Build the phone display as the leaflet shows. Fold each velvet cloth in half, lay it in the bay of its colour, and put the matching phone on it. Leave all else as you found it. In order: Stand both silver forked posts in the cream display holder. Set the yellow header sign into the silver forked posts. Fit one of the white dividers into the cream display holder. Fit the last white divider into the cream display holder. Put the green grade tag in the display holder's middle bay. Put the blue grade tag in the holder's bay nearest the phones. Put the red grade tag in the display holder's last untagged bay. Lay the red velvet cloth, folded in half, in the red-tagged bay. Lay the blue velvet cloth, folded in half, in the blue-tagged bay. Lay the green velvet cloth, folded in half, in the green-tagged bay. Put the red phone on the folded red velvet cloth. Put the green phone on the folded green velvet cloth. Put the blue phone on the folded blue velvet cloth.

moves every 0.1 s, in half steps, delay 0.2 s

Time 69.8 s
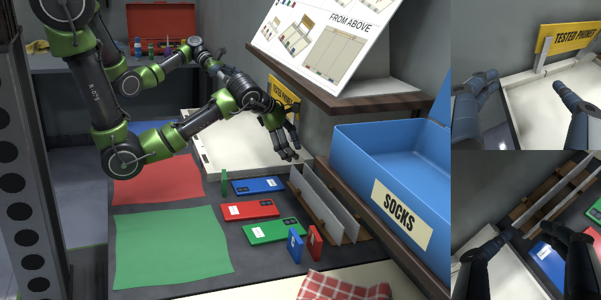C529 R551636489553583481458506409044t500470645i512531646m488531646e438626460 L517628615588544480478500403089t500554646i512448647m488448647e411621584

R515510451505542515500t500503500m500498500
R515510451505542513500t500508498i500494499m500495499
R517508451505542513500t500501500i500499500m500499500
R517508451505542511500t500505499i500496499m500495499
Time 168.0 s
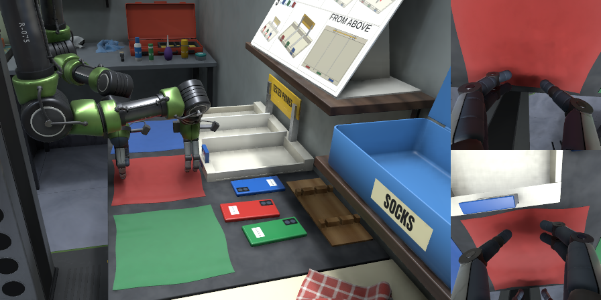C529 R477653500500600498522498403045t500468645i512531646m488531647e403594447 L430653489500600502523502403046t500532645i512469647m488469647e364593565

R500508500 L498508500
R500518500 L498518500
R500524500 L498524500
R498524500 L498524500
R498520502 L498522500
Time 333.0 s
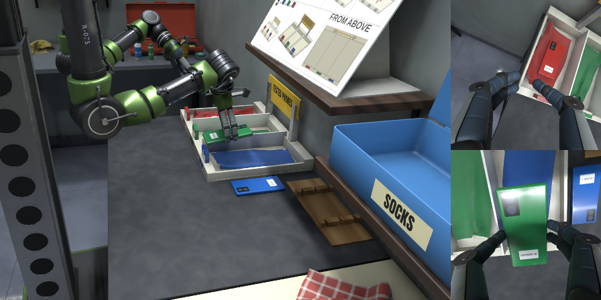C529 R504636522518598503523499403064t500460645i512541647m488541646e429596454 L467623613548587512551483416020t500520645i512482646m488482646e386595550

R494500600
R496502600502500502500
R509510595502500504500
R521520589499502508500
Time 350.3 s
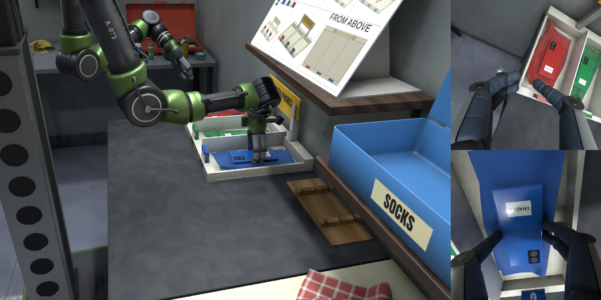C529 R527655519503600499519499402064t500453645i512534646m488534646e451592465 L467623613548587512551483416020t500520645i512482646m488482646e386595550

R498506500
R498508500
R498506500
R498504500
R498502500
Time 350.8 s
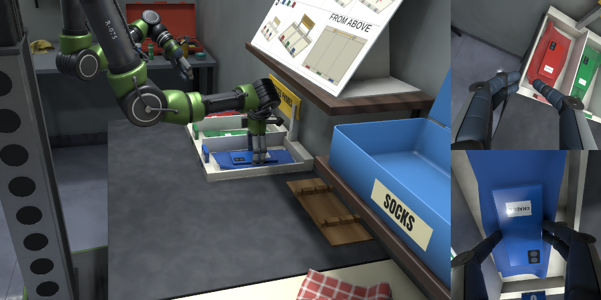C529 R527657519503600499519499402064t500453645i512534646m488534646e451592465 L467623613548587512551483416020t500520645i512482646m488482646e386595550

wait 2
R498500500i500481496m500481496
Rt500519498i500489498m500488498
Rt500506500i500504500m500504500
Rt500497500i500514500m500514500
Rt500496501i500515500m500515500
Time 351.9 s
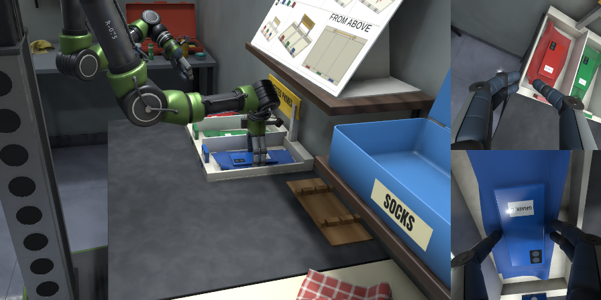C529 R527657520503600499519499402082t500450646i512549647m488549647e451592465 L467623613548587512551483416020t500520645i512482646m488482646e386595550

hold
Rm500499500
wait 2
R498492498 L498498500t500509500i500491500m500491500
R498482498 L498496502t500517500i500482500m500483500
R494472495500500498500 L496494504t500524500i500475500m500476500
R488464495500500496500 L495492506500500498500t500526500i500473500m500473500
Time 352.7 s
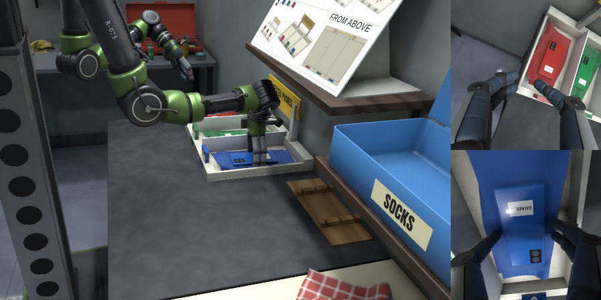C529 R527657520503600499519499402084t500449646i512550647m488550647e451592465 L467623613548587512551483416029t500524645i512478646m488478647e386595550

R475458487503500492500 L495488510t500527500i500473500m500472500
R464454482505498488500t500499500i500501500m500501500 L493486511t500526500i500475500m500474500
R449452471506496482500 L493486511502500498500t500519500i500481500m500481500
R441450466506496480500t500498500i500502500m500502500 L493486511502500496500t500511500i500489500
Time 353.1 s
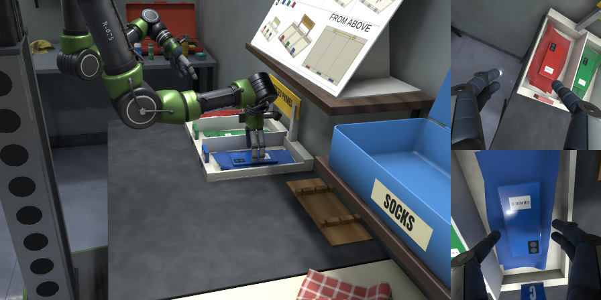C529 R525651518506600500519499402084t500449646i512550647m488550647e448593463 L466621614548587512551483416094t500557646i512445647m488445647e386596551

R436448459504496480500 L493486511t500508499i500491499m500492499
R436448457504496480500t500496500i500504500m500504500 L493486513
R438448454504494482500i500503500 L495486514500500498500t500503500
R443450448504494482500t500496500i500504500m500505500 L495486512500500498500
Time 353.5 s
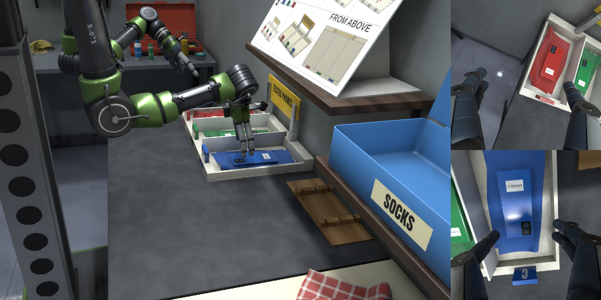C529 R515643513517599503521500402087t500447646i512552647m488551647e434595456 L465619617550586513551483416126t500574645i512428647m488428647e387596552

R452450441502492484500t500495500i500505500m500506500 L495488512500500498500
R461452432500490484500i500505500 L493486511500500498500
R467452428499488486500t500493500i500507500m500507500 L493486511500500496500
R471454427499488486500m500505500 L493486513
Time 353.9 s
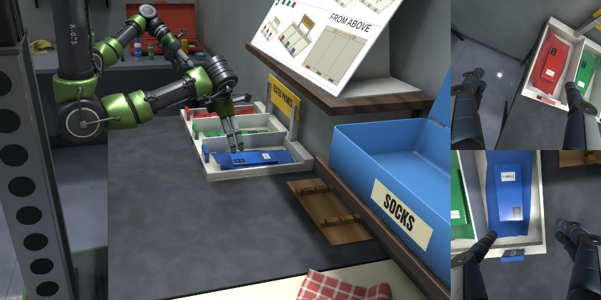C529 R506634504527596506525499403098t500442646i512557647m488557647e420596449 L465617619551585513551482416126t500576646i512426646m488426646e388596553

R471454427497488486500t500492500i500508500m500508500 L493486513
R471454427497490486500t500495500i500505500m500505500 L495486512502500498500
R473458431497490488500t500493500i500507500m500507500 L495488510
R476462437499490488500 L495488510500500498500
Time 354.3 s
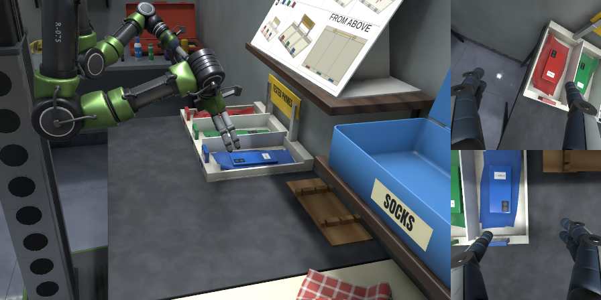C529 R502626492534594508532496405115t500434646i512565647m488566647e409594447 L464615621552584513550482416126t500576646i512426646m488426646e389596555

R479468448499492490500t500495500i500505500m500505500 L495490510500500498500
R482472456499494492500t500496500i500504500m500504500 L495492508500500498500
R485478466499496494500 L495494506
R490484475498496496500
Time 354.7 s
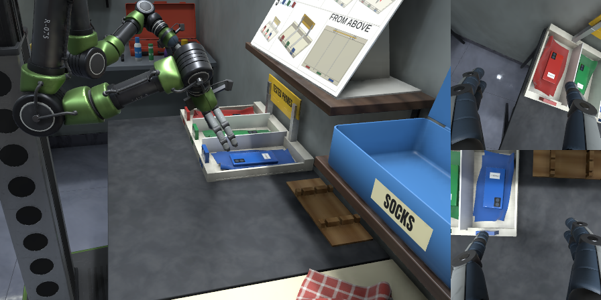C529 R498620483540591510536494407126t500427646i512572647m488573647e401592449 L463613623553584513550481416126t500576646i512426646m488426646e390596556

R494492483 L498496502
hold
hold
hold
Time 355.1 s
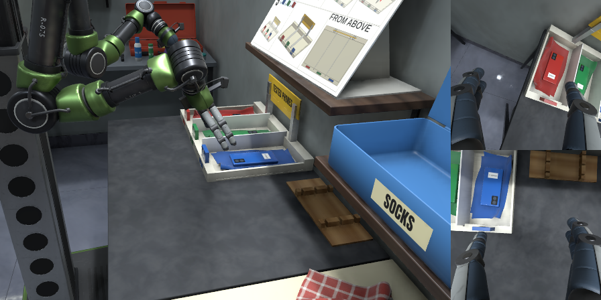C529 R497618479542590510538492408126t500425646i512574647m488575647e398591451 L463613624553584513550481416126t500576646i512426646m488426646e390596557

L498498498
hold
hold
hold
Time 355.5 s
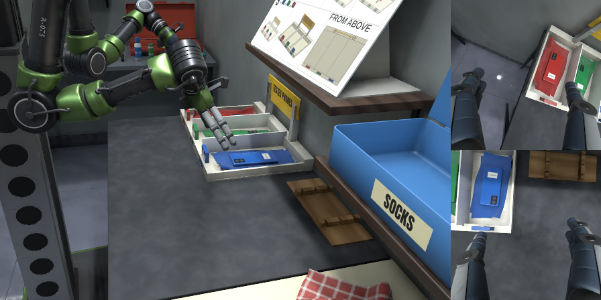C529 R497618478542590510538492408126t500425646i512574647m488574647e398591451 L463613624553584513550481416126t500576646i512426646m488426646e390596557

hold
hold
hold
hold
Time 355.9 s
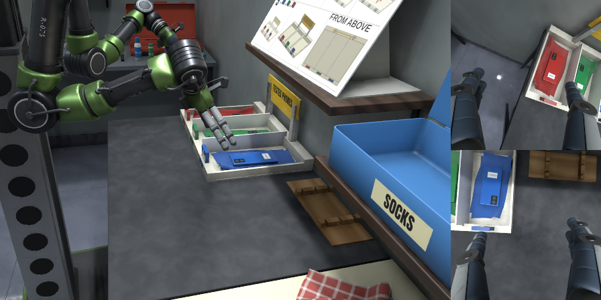C529 R497618478542590510538492408126t500425646i512574647m488574647e398591451 L463612624553584513550481416126t500576646i512426646m488426646e390596557

done
